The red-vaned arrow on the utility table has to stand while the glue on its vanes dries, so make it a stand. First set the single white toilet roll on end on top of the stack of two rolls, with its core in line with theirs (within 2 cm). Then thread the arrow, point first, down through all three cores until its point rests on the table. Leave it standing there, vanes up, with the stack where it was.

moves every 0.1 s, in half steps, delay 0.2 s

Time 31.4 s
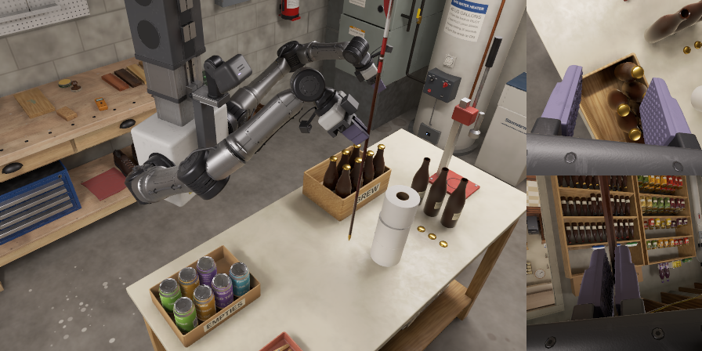C540 R567646459574564481525500597006e473669449 L608701624558581509516499401054e525694671

B530485575
B527485571
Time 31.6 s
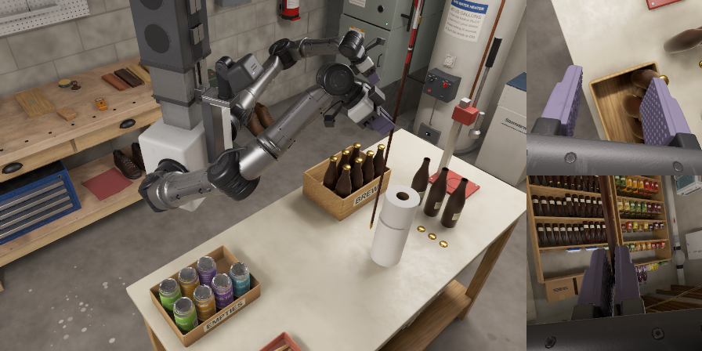C540 R582646470576564490513500599006e489669449 L603701638557581516528499404054e515694675

B524485565
B521486560
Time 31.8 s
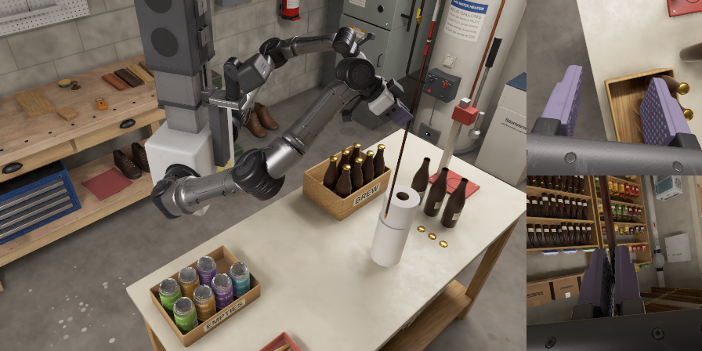C540 R593646480577564498503500600006e503669450 L597701650555581522537499407054e506694677

B517487554
B514488547
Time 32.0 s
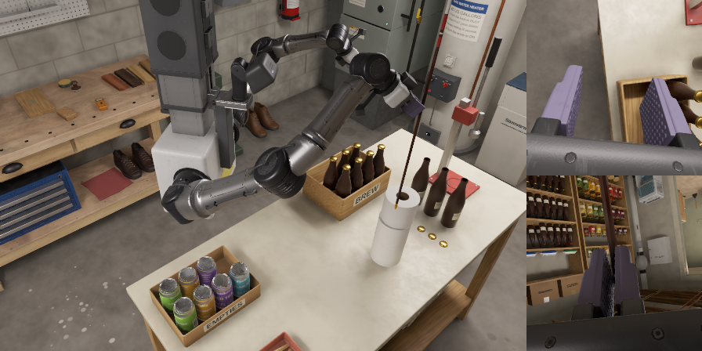C540 R602646489577564504494500600006e515669451 L591701659553581526545499411054e497694678

B511489539
B509491532
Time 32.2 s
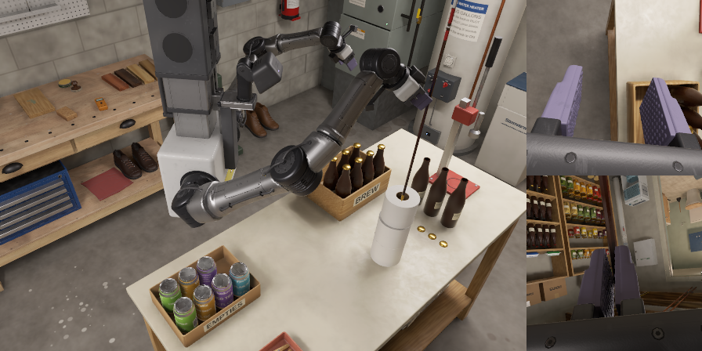C540 R606646496576564509489500599006e520669452 L586701665551581529550499414054e493694679

B507493525
B505496517
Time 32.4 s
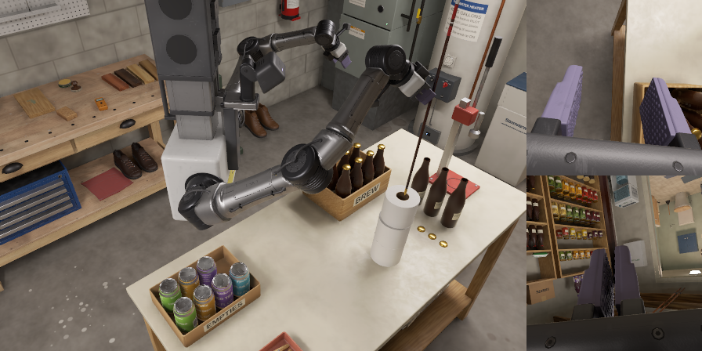C540 R610646502576564513483500599006e526669454 L581701669549581532555500416054e487694678

B502498509
hold
